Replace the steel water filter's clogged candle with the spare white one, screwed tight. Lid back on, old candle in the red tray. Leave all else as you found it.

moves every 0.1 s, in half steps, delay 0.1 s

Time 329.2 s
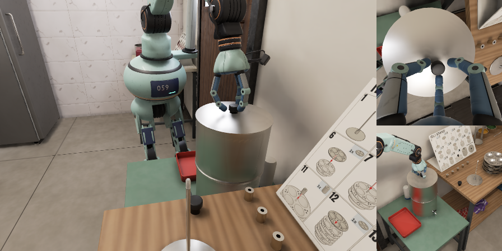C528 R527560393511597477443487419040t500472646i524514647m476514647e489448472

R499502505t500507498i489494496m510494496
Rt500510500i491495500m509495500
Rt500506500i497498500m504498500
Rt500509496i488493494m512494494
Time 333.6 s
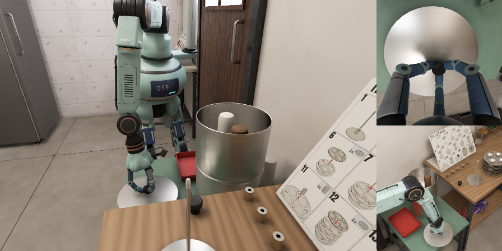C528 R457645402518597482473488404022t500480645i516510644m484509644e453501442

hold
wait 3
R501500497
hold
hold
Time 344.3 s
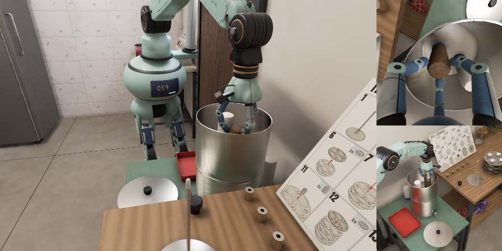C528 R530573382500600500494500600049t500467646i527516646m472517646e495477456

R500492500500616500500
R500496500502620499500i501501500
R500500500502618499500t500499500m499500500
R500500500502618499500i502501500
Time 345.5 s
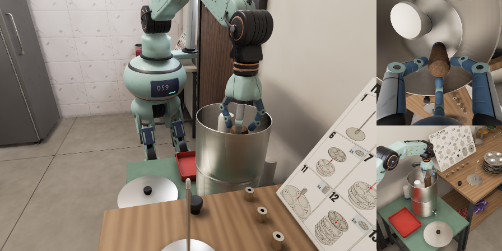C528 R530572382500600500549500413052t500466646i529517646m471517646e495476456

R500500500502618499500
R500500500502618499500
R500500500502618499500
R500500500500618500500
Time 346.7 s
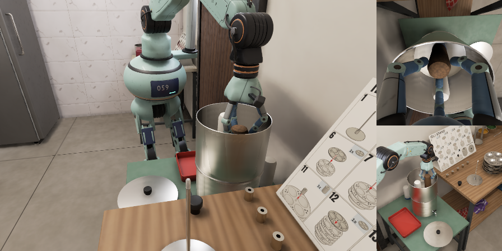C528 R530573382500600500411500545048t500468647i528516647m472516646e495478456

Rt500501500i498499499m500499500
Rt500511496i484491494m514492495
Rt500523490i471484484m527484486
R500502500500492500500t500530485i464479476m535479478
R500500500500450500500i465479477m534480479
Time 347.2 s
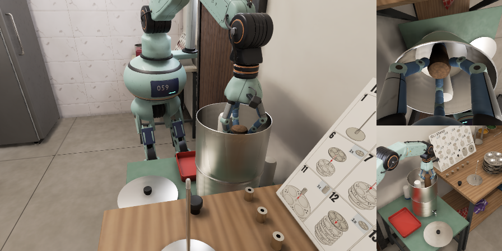C528 R530573382500600500411500545044t500470646i525515646m474515646e495477456

R500500500500406500500
R500500500500386500500
R500500500500380500500t500528487
R500500500499382498500
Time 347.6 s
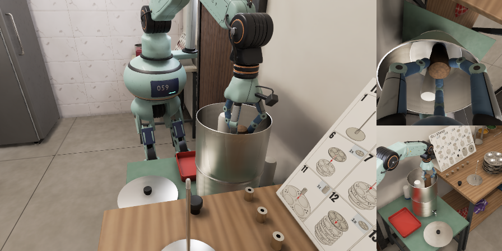C528 R530573382500600500403500478043t500471646i525515646m474515645e495478456

R500500500497380499500
R500500500498380501500
R500500500500382500500
R500502500500380500500
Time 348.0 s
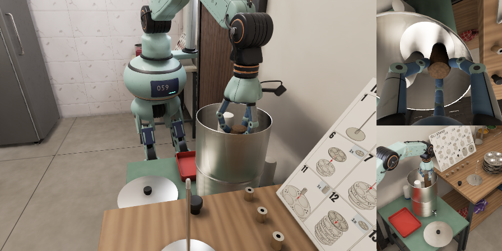C528 R530573382499600500457500410043t500471646i525515646m474515645e495478456

R498502501499380498500
R498500501499382498500
R500500500498380501500
R500502500498382501500
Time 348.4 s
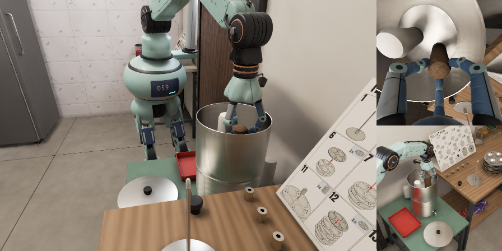C528 R530573382500600500554500416043t500471646i525515646m475515645e495477456

R500502500500382500500
R500502500500380500500i467478478
R500502500500382500500
R500502500499382498500
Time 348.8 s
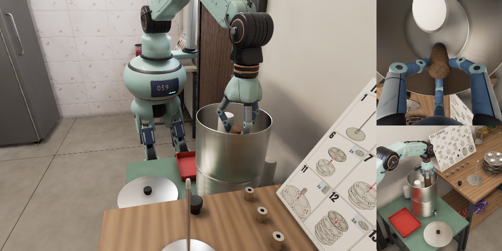C528 R530573382500600500598500479043t500471646i525515646m475515645e495478456

R500502500499380498500
R500502500500380500500
R500502500498380501500
R500502500498382501500
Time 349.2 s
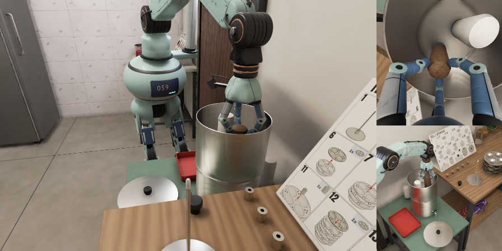C528 R530573382500600500577500564043t500471646i525515646m475515645e495477456

R500502500500382500500
R500502500500382500500
R500502500500390500500t500521491i474482486m527485486
R500502500500432500500t500507498i491493497m510494497
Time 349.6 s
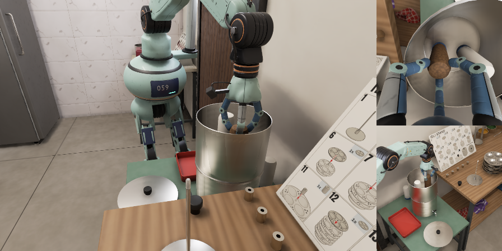C528 R530573382500600500499500600043t500471646i525515646m474515645e495477456

R500502500500474500500t500499500i501500500m499500500
Rt500498500i502501500m498501500
hold
hold
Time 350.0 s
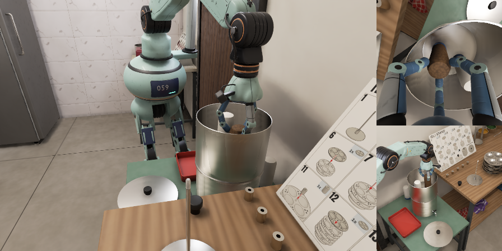C528 R530573382500600500478500598049t500468646i527516646m472516646e495477456

hold
hold
R500494500500550500500i499500500
R500490500502600499500
R500492500502618499500
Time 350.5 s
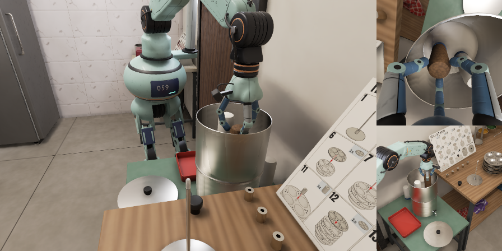C528 R530572382500600500515500599049t500468646i527517646m472516646e495477456

R500496500500620500500i501500500
R500498500500620500500t500499500i502500500m499500500
R500500500500620500500t500498501m499500501
R500502500502618499500m499501501
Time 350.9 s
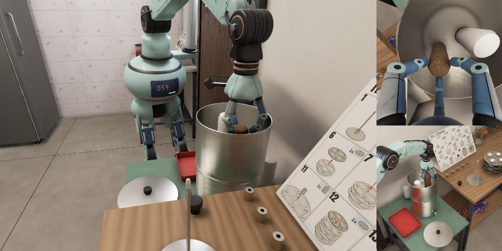C528 R530572382500600500587500550050t500467646i528516646m472516646e495476456

R500500500502618499500
R500500500502618499500i501501500
R500500500502620499500
R500500500503620501500
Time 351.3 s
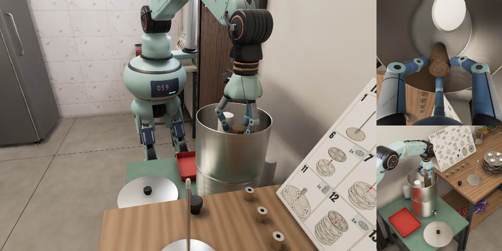C528 R530572382500600500593500463052t500466647i529517646m471517647e495476456

R500500500501620502500
R500500500500618500500
R500500500502618499500
R500500500502618499500
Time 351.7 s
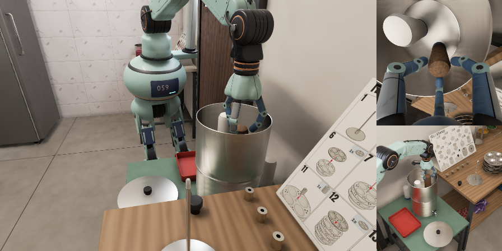C528 R530572382500600500528500404053t500466647i530517646m471517647e495477456

R500502500500618500500
R500506500500620500500
R500510500500610500500t500505500i496498500m504497500
R500508500500570500500
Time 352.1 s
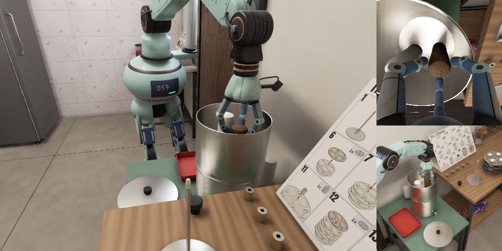C528 R530573382500600500440500420049t500468647i528516646m472516647e495477456

Rt500505500i496498500m504497500
Rt500505498i494497498m507496497
Rt500517493i479488491m521488490
Rt500527487i467481481m533481480
R499500498500492500500t500530485i464480477m535479477
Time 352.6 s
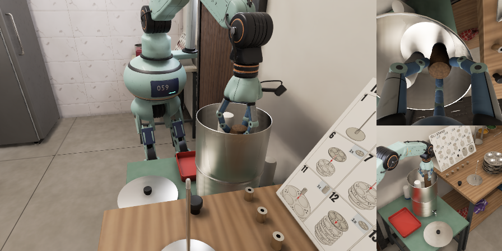C528 R530573382500600500436500423044t500471646i527515646m474515646e495477456

R499500498500450500500i465480478
R500500500500406500500t500528486
R500500500500386500500i466481479
R500500500500382500500m535480478
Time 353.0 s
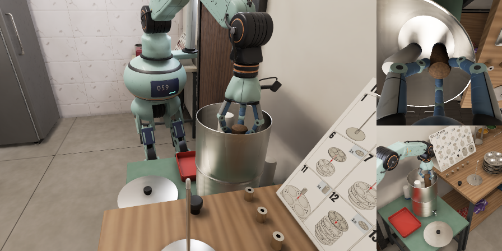C528 R530573382500600500489500401043t500471646i526515646m474515646e495477456

R500500500500380500500
R500500500498380501500
R500500500498380501500
R500500500500382500500
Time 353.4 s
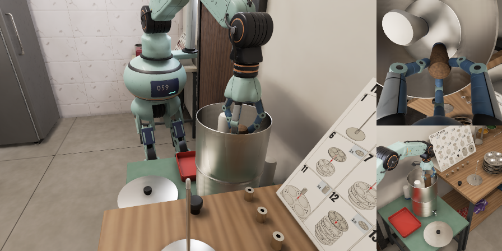C528 R530573382500600500579500439043t500471645i526515646m474515646e495477456

R500500500500382500500
R500500500500380500500
R500500500500380500500
R500500500498382501500
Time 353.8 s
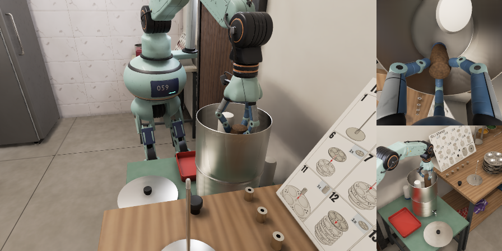C528 R530573382500600500599500513043t500471645i526515646m474515646e495477456

R500500500498382501500
R501500502500380500500
R501500502500382500500m536481478
R500500500497382499500
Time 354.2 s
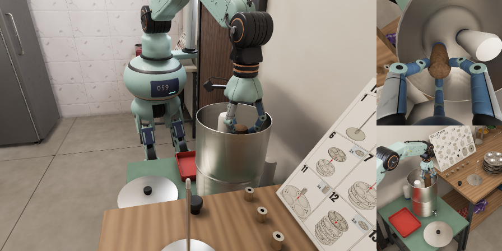C528 R530573382500600500552500585043t500471645i525515646m474515646e495477456

R501500502497380499500
R501500502500388500500t500521491i473484486m528485485
R500502500500432500500t500508498i490494497m510495497
R498502501500476500500t500499500i501501500m499500500
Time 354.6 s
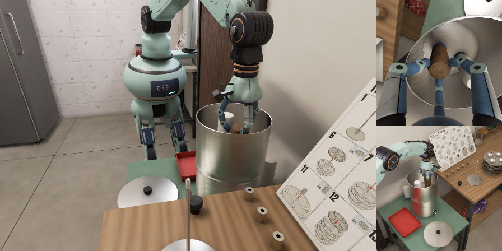C528 R530573382500600500479500598045t500470646i526515646m473515646e495478456

Rt500498500i502501500m498501500
R500502500
hold
R501500502500508500500
R501496502500550500500
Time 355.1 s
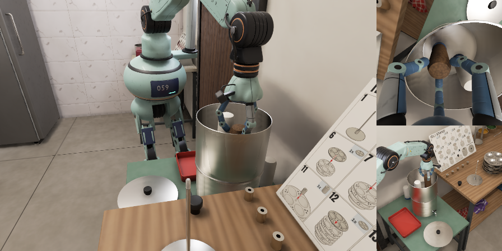C528 R530573382500600500481500598049t500468646i528516646m472516646e495477456

R500490500500596500500
R500492500500614500500
R500496500500618500500
R500500500502620499500t500499500i500501500m499501500
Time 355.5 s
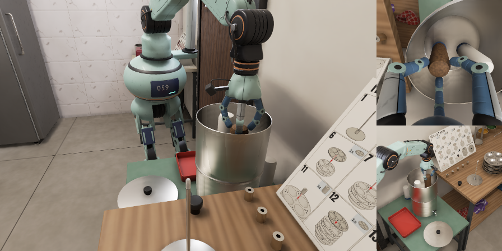C528 R530571382500600500547500588049t500469646i528516646m472516646e495476456

R500500500502618499500t500498500i501501500
R499500498500618500500t500498501i501501501
R500500500500620500500
R500500500502618499500t500499501
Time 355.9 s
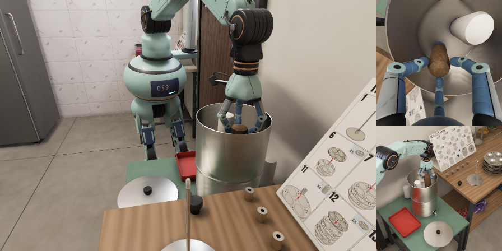C528 R530571382500600499598500518051t500467646i529517646m471517646e495476456

R500500500502618499500
R500502500502620499500
R500500500502620499500
R500500500502618499500
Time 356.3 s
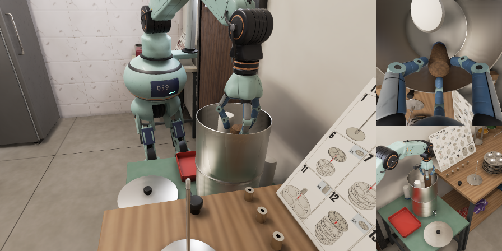C528 R530571382500600500575500434052t500466647i529517647m471517646e495476456

R500500500502618499500
R500500500501618502500
R500502500501618502500
R500510500502618499500
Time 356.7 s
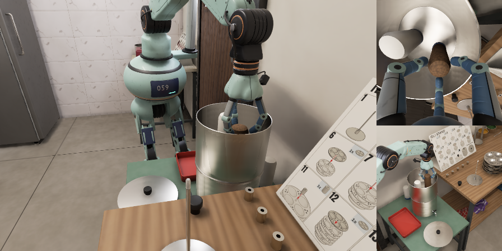C528 R530571382499600500495500400052t500466647i529517647m471517646e495477456

R500518500502610499500t500506500i495497500m504498501
R500514500500568500500
R500504500498526501500t500506500i500501500m504498500
R499502498500504500500t500506498i491497497m507495497
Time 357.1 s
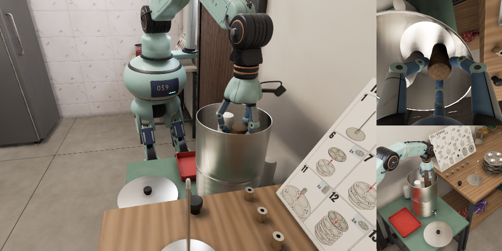C528 R530574383500600500436500423048t500469647i528515647m472517647e495477456

R499504498t500517493i477488489m521487490
Rt500527486i465481479m532480480
R499502498500490500500t500530485i463479477m535480478
R499500498500450500500m535480478
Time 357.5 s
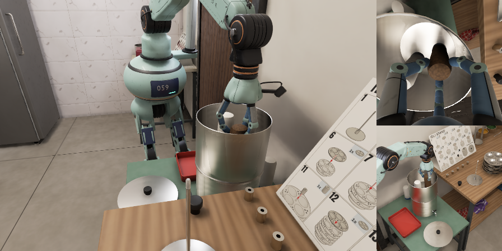C528 R530574383500600500437500423044t500471646i526515646m474515646e495478456

R499500498500406500500
R499500498498384501500
R499500498498380501500m536481478
R499500498498378501500
